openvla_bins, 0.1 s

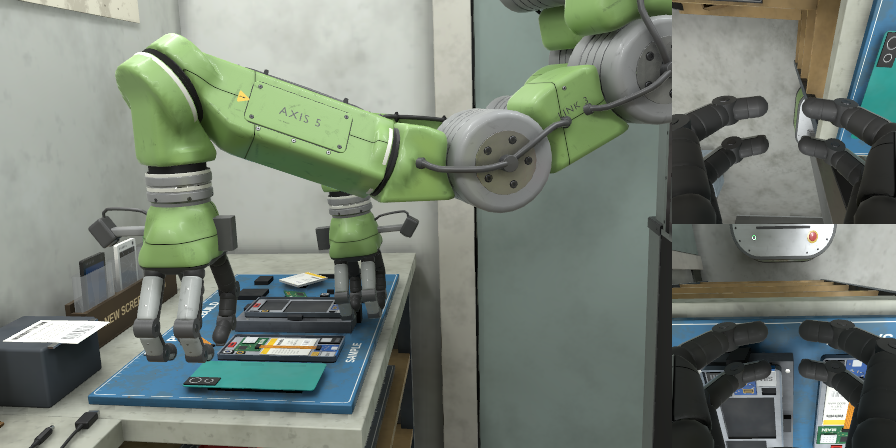R 43 130 960, 15 97 17, -18 20 -96, 23, tips 18 -19 131, 18 19 131, -18 20 131, -18 -19 130. L -135 125 650, 5 98 19, 17 -20 97, 25, tips 18 21 130, 18 -20 131, -18 -20 130, -18 21 131. Base. Camera 349, -5 -98 -19

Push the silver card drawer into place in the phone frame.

130 128 128 128 128 128 46 128 128 128 128 128 128 128 128 128 128 128 128 128 128 128 128 128 128 50 128 128 128 128 128 128 128 128 128 128 128 128 128 128 128
